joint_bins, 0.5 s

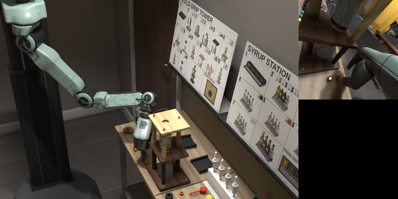R joints -56 37 65 -38 -104 88, 533 440 92, 0 0 -100, 75 -66 0, 18, tips 20 30 148, 20 82 150, 8 52 90, -13 48 80. Torso joints 656. Base. Camera 2197 -162 1520, -79 30 -54, 36 93 -1

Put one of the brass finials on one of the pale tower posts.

128 127 116 130 138 136 42 128 128 128 128 128 128 128 128 128 128 128 128 128 128 128 128
